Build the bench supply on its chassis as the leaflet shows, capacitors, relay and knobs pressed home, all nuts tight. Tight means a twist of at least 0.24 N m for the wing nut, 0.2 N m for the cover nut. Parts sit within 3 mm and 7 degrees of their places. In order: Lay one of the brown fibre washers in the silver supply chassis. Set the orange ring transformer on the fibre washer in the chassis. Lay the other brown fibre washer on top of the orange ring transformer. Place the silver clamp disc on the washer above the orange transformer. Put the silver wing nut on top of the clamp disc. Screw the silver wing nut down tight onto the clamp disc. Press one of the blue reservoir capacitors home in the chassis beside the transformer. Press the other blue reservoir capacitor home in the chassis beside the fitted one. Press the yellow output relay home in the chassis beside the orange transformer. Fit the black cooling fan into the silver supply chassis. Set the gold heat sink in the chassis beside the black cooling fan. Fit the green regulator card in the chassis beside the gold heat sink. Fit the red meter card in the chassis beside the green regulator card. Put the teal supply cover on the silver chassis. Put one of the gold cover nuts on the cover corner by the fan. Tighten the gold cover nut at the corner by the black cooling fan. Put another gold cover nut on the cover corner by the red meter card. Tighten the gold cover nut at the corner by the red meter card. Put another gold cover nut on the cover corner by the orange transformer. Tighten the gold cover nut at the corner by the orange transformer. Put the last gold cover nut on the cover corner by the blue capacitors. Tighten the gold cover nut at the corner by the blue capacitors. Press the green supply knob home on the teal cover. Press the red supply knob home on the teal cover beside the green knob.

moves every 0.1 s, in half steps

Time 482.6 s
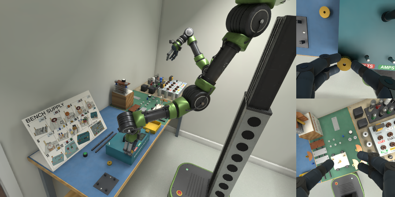C527 R551578593468593520565506576042t500470645i512529647m488529646e628586553 L493665412497600498553504585017t500517645i512484646m488483646e565583423

L505498498499650497500
L505498498499650497500
L505498496498650499500
L505498496498652499500
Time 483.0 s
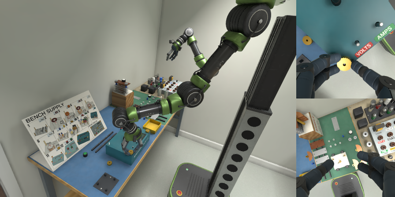C527 R551578593468593520565506576042t500470645i512529647m488529646e628586553 L493665411496600501598504519017t500517645i512484646m488483646e558579424

L503498495498652499500
L503498495498652499500
L502498497497652501500
L500498496497652501500
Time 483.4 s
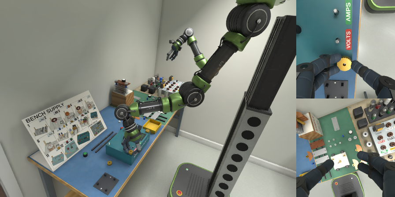C527 R551578593468593520565506576042t500470645i512529647m488529646e628586553 L493665411497600504586504449017t500517645i512484646m488483646e561581429

L500498496496652502500
L499498497496652502500
L499498497496652502500
L498498499496652502500
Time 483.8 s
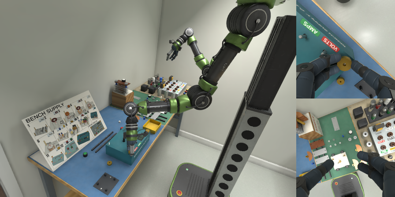C527 R551578593468593519565506576042t500470645i512529647m488529646e628586553 L492665411501600505510505401017t500517645i512484646m488483646e572586432

L498498499498652503500
L497498501498650503500
L499498502498648503500
L499498502497632505500
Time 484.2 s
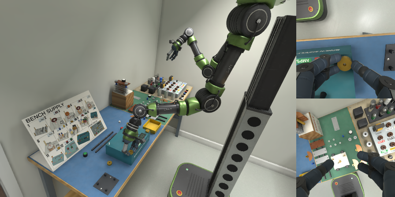C527 R551578593468593520565506576042t500470645i512529647m488529646e628586553 L492665411505600503434505425017t500518645i512484646m488483646e584589432

L500500500499608506500
L500500500499574506500
hold
hold
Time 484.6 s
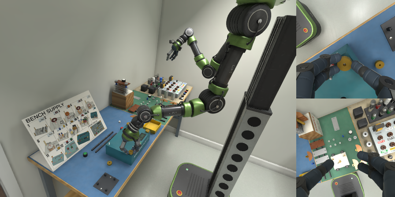C527 R551578593468593519565506576042t500470645i512529647m488529646e628586553 L492665411503600501410503457017t500518645i512484646m488483646e589590432

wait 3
Lt500494498i500505499m500505499
Lt500499500i500501500m500501500
Lt500501500i500499500m500499500
Lt500503500i500498500m500498500
Lt500503500i500497500m500497500
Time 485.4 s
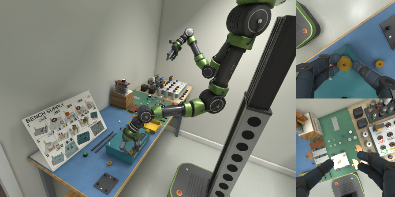C527 R551578593468593519565506576042t500470645i512529647m488529646e628586553 L492665411503600501409503458020t500519645i512482646m488482646e590590432

hold
hold
Lt500501500i500498500
L502494501t500502500m500499500
L503488499
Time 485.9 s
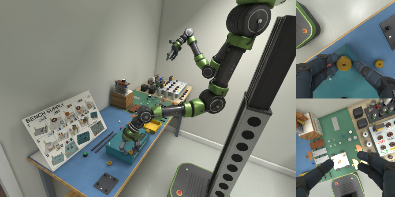C527 R551578593468593519565506576042t500470645i512529647m488529646e628586553 L492665411503600501409503458026t500522645i512479646m488479646e590590432

L503480499500494500500i500499500m500499500
L503476499500474500500
L503474499500444500500
L503482499501408498500
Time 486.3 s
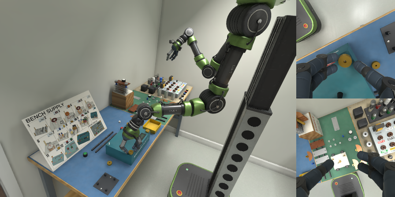C527 R551578593468593520565506576042t500470645i512529647m488529646e628586553 L492661411503600502418503443028t500523645i512478646m488478647e590590432

L504490498500378500500
L504496498500360500500
L502496497497352501500
L501496498497350501500
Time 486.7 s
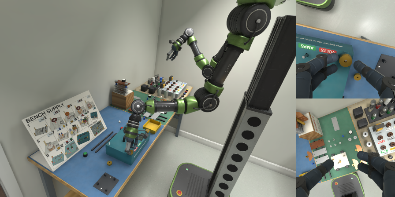C527 R551578593468593519565506576042t500470645i512529647m488529646e628586553 L493661411501600504479504402028t500523645i512478646m488478647e582589433

L501496498497348501500
L503498499498350499500
L504498500500350500500
L503502499502352501500
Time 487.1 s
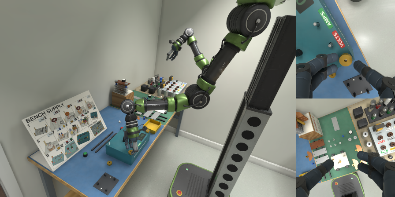C527 R551578593468593519565506576042t500470645i512529647m488529646e628586553 L492661411497600503558504419028t500523645i512478646m488478647e569585432

L499508497502352504500
L495518497503352506500
L490524497505358507500
L494518499503378506500
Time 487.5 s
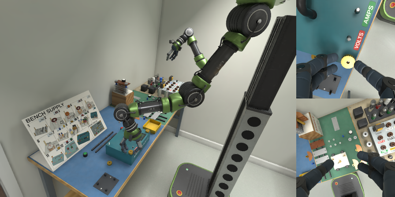C527 R551578593468593519565506576042t500470645i512529647m488529646e628586553 L491664411492600500599508486029t500524645i512478646m488478647e560581428

L497510501502396504500
L498502503503410502500t500498500
L500496504503410499500t500497500
L503484506504394498500
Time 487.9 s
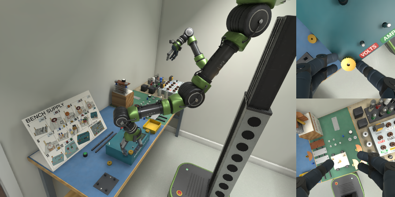C527 R551578593468593520565506576042t500470645i512529647m488529646e628586553 L492665411492600497592508538032t500528647i512478646m488478647e559580425

L505474507506376494500t500494499
L504472509507362495500
L510478503508356493500
L509486500506352497500t500501500
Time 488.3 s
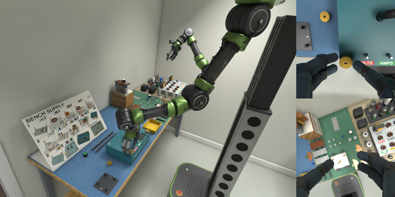C527 R551578593468593519565506576042t500470645i512529647m488529646e628586553 L492662412497600496551505586026t500522645i512478646m488478647e564582423

L504492500504350500500
L503496499503350499500
L502498501502350501500
L502498501502350501500
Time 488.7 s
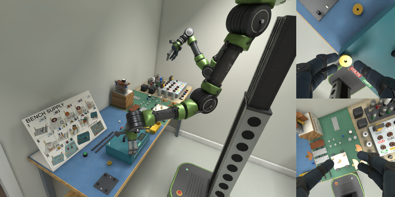C527 R551578593468593520565506576042t500470645i512529647m488529646e628586553 L492661412502600497471504596028t500523646i512478646m488478647e576587425

L502498501501350503500
L500498500501350503500
L501498498499358502500
L500496500501378503500
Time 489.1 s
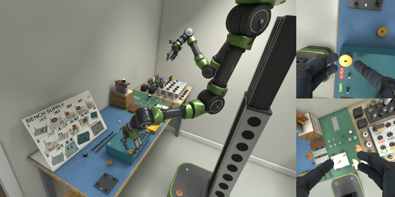C527 R551578593468593519565506576042t500470645i512529647m488529646e628586553 L492661411504600499406504535028t500523646i512478646m488478647e587590430

L500500500500408504500
L500510500500444504500
L502520501499472502500
L502522501
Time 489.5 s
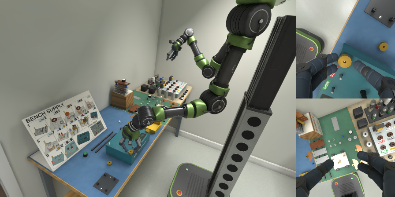C527 R551578593468593519565506576042t500470645i512529647m488529646e628586553 L492663411503600500400503503028t500523646i512478646m488478647e590590431

L502518501
hold
L503504499
hold
hold
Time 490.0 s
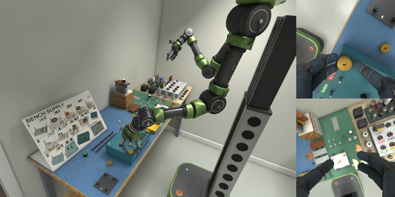C527 R551578593468593519565506576042t500470645i512529647m488529646e628586553 L492665411503600500400503503028t500523646i512478646m488478647e590590431

Lt500495500i500505500m500505500
hold
Lt500495500m500505500
Lt500495500i500505500m500505500
Lt500499500i500505500m500502500
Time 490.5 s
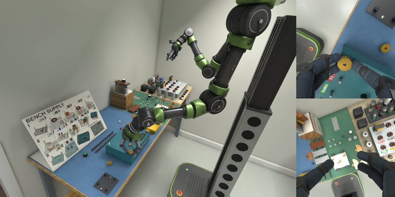C527 R551578593468593519565506576042t500470645i512529647m488529646e628586553 L492665411503600500400503503019t500519646i512483647m488482647e590590431

Lt500499500i500501500
Lt500494498i500503499m500504499
Lt500491497i500505498m500506498
hold
Lt500491497i500506498m500507498
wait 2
L501498498500506500500i500507498
L500498500500528500500
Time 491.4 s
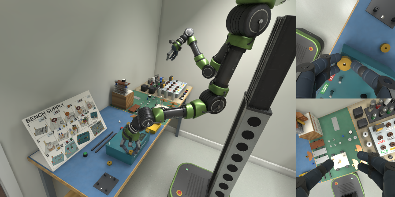C527 R551578593468593519565506576042t500470645i512529647m488529646e628586553 L492665411503600500400503503016t500517646i512484647m488484647e590590431

L502498501500556500500
L501498503500590500500m500508497
L502498504500618500500t500491496i500507497
L502498504502636501500t500490496
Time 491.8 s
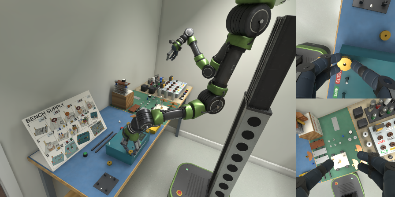C527 R551578593468593519565506576042t500470645i512529647m488529646e628586553 L492665412504600498410504542015t500517646i512484647m488484647e587589430

L502498504502646501500i500507497
L504498505502650501500
L505498503502650501500
L505498503503650499500
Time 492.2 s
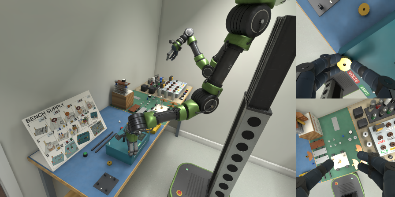C527 R551578593468593520565506576042t500470645i512529647m488529646e628586553 L492665412502600496459504591015t500517645i512484646m488484647e576587425

L506498501503650499500
L507496499503650499500
L507496499501650498500
L507498499501650498500t500489496i500508497m500509497
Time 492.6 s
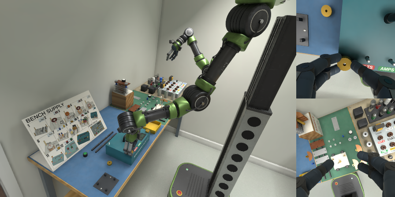C527 R551578593468593520565506576042t500470645i512529647m488529646e628586553 L493665412498600497549504587015t500517645i512484646m488484647e564582423

L508498498501650498500
L506498497501650498500
L506496497499650497500i500509497
L505498496499650497500
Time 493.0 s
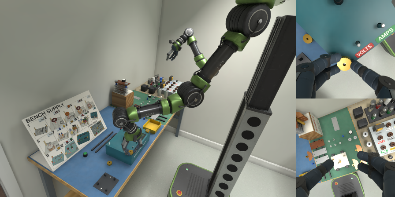C527 R551578593468593520565506576042t500470645i512529647m488529646e628586553 L493665412496600499597504522015t500516645i512484646m488484647e558580425

L503498495499650497500
L503498495499650497500
L503498495498650499500
L501498494498650499500
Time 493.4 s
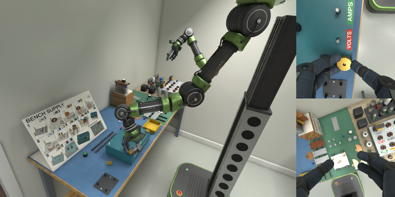C527 R551578593468593519565506576042t500470645i512529647m488529646e628586553 L493665411497600503582504443015t500516645i512484646m488484647e562582429

L500498496498650499500
L500498496497650501500
L499498497497652501500
L499498497499652502500
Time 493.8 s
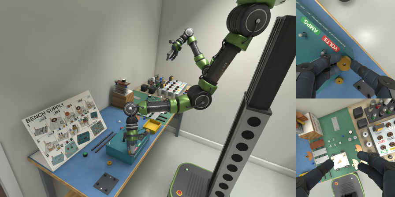C527 R551578593468593519565506576042t500470645i512529647m488529646e628586553 L492665411500600504513504401015t500516645i512484646m488484647e574587432

L498498499499650502500
L498498499499648502500
L499498502498642503500
L499500502498622503500
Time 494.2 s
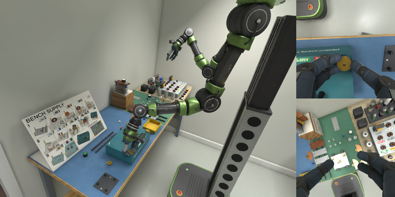C527 R551578593468593519565506576042t500470645i512529647m488529646e628586553 L492665411503600503444504417015t500516645i512484646m488484647e585589432

L500500500500598504500
L500500500501562503500
L501498498501532503500
hold
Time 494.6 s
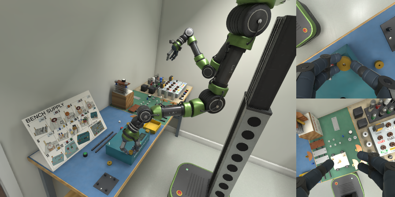C527 R551578593468593519565506576042t500470645i512529647m488529646e628586553 L492665411503600501410503456015t500516645i512484646m488484647e589590432

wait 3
Lt500495499i500505499m500505499
Lt500499500i500501500m500501500
Lt500501500i500499500m500499500
Lt500503500i500497500m500497500
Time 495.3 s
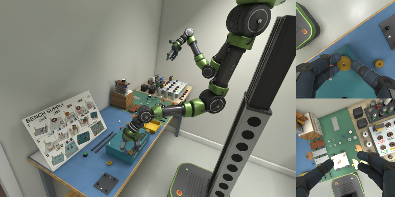C527 R551578593468593519565506576042t500470645i512529647m488529646e628586553 L492665411503600500409502459017t500517646i512483647m488483647e590590432

Lt500504499i500496499m500496499
Li500496500
L502500501m500497500
Lm500498500
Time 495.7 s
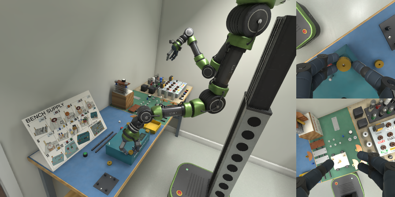C527 R551578593468593519565506576042t500470645i512529647m488529646e628586553 L492665411503600501409503459024t500521645i512479646m488479646e590590432

L503494502m500499500
L503486502t500501501
L504478500500488500500
L503474499500466500500t500501501
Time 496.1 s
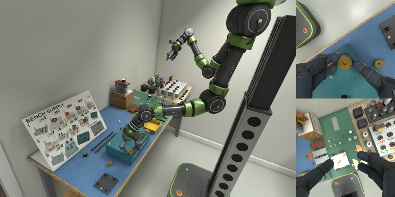C527 R551578593468593519565506576042t500470645i512529647m488529646e628586553 L492663411503600501410503456027t500522645i512479647m488478647e590590432

L503476499500432500500t500501500
L503484499500398500500
L503492499500372500500
L504496498500356500500
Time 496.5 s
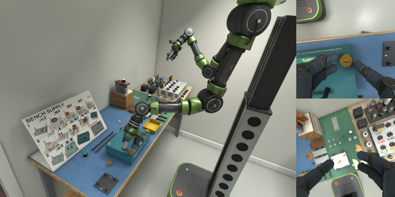C527 R551578593468593520565506576042t500470645i512529647m488529646e628586553 L493661411502600503446504416028t500523645i512479647m488478647e587590433

L502496497497350501500
L501496498497348501500
L501498498498350499500
L503498499498350499500
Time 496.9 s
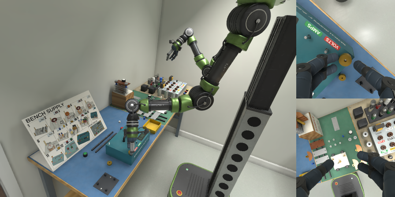C527 R551578593468593519565506576042t500470645i512529647m488529646e628586553 L493661411499600503517504401028t500523645i512479647m488478647e575587432

L503500499500350500500
L503502499502352501500
L499510497504354505500
L493522496504354509500
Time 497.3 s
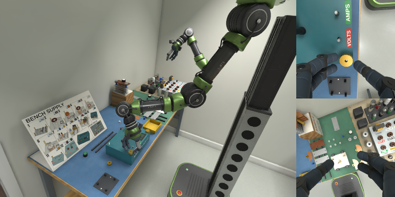C527 R551578593468593519565506576042t500470645i512529647m488529646e628586553 L492662411494600502589506454028t500523645i512479647m488478647e563583430

L490524497504364509500
L494516499503382506500
L496506502502400504500
L498500503502412501500
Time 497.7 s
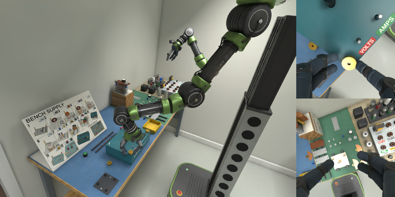C527 R551578593468593520565506576042t500470645i512529647m488529646e628586553 L491665411491600498598510517030t500525646i512479647m488478647e559580426

L502494505503406499500t500497500
L505482507505388496500
L509474505508370493500t500496500
L510472503509360492500t500496499
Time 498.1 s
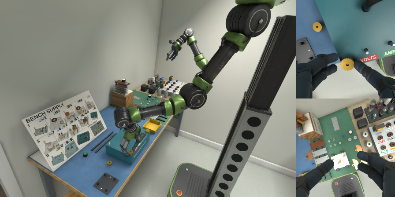C527 R551578593468593519565506576042t500470645i512529647m488529646e628586553 L491662412495600496570507571028t500523646i512479647m488478647e561581424

L511480501508356493500
L509488500506352497500t500500499
L504494500503350499500t500501500
L502496501502350501500
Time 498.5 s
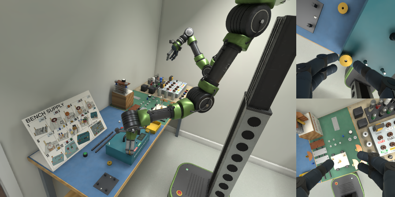C527 R551578593468593520565506576042t500470645i512529647m488529646e628586553 L492661412500600496506504600027t500522645i512479647m488478647e571585424

L502498501502350501500
L502498501502350501500
L502498501501350503500
L503498499501350503500
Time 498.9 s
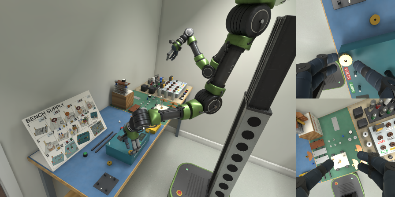C527 R551578593468593520565506576042t500470645i512529647m488529646e628586553 L492661411504600498423504564027t500523645i512479647m488478647e583589428

L501498498501362503500
L500496500500386504500
L497502501500420504500
L499514502499454502500
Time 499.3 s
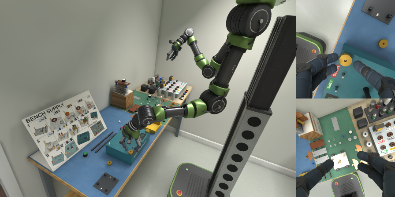C527 R551578593468593519565506576042t500470645i512529647m488529646e628586553 L492661411503600500400503508027t500523645i512479647m488478647e590590431

L500522500
L503522499
L503516499
hold
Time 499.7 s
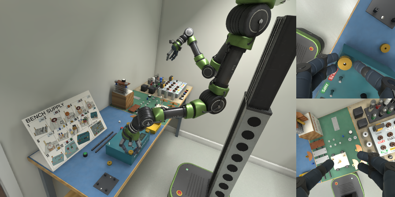C527 R551578593468593520565506576042t500470645i512529647m488529646e628586553 L492664411503600500400503503027t500523645i512479647m488478647e590590431

hold
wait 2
Lt500496500i500505500m500505500
hold
Lt500495500i500506500m500505500
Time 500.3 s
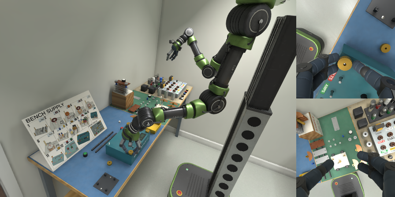C527 R551578593468593519565506576042t500470645i512529647m488529646e628586553 L492665411503600500400503503022t500520645i512482647m488481647e590590431

Lt500495500i500506500m500505500
Lt500501500i500506500m500501500
Lt500497499i500503499m500502499
Lt500493497i500505497m500505498
Lt500488495i500507496m500508497
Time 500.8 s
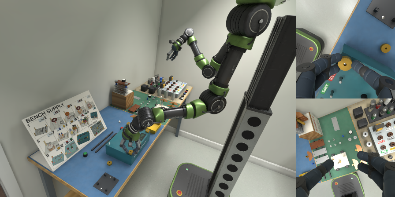C527 R551578593468593519565506576042t500470645i512529647m488529646e628586553 L492665411503600500400503503018t500518645i512485647m488483646e590590431

hold
Li500508497m500508497
Lt500490497
hold
L502498501499512502500
L500498500499534502500
